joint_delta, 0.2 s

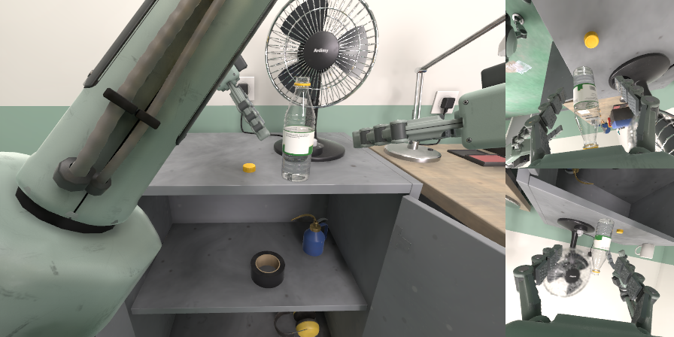R joints 126 32 -103 118 -109 24 -125, 508 146 1037, 44 81 -38, -88 48 0, 101. L joints 139 -11 106 98 72 98 61, 506 399 1010, 41 -39 -83, 69 73 0, 94. Torso joints 229. Head 44 23. Camera 134 64 1125, 66 64 -39, 69 -72 0

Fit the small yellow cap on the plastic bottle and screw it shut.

R461422531458420533577499 L458481475434424484535468
